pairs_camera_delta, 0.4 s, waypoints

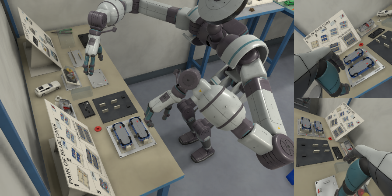R -294 -186 1389, -5 71 70, -32 65 -69, 119, tips 21 -14 152, 29 127 154, 6 130 155. L 48 97 1112, -5 71 70, 91 -26 34, 50, tips 21 -23 153, 30 -93 155, 6 -93 155. Base. Camera 998, 5 -71 -70

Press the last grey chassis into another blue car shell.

done
